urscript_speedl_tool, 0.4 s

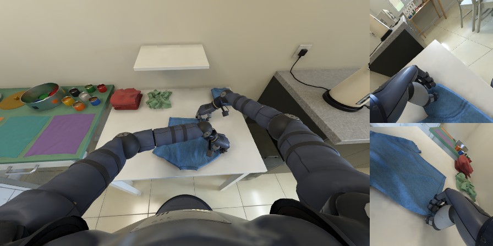R 121 636 498, 0 100 0, -100 0 3, 16, tips 15 31 124, 21 62 125, 4 63 125, -12 61 122, -28 64 109. L 186 636 285, 0 100 0, -100 0 -1, 17, tips 15 -29 125, 21 -61 126, 4 -62 126, -12 -62 122, -27 -65 109. Base. Camera 652, 0 80 60, 100 0 0

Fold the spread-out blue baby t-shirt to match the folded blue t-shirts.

speedl(in_tool([0.000, 0.017, -0.001, 0.00, 0.00, 0.00]), a=5) # right
rq_move(241) # right
set_thumb([0.000, 0.014, 0.000]) # right
set_index([0.000, -0.016, 0.001]) # right
set_middle([0.000, -0.015, 0.000]) # right
set_ring([0.000, -0.016, 0.000]) # right
set_little([0.000, -0.016, 0.000]) # right
speedl(in_tool([-0.002, 0.015, -0.001, 0.00, 0.00, 0.00]), a=5) # left
rq_move(255) # left
set_thumb([-0.001, -0.020, -0.002]) # left
set_index([0.000, 0.021, -0.001]) # left
set_middle([0.000, 0.022, -0.002]) # left
set_ring([0.000, 0.016, 0.000]) # left
set_little([0.000, 0.016, 0.000]) # left
set_base([0.000, 0.000, 0.000])
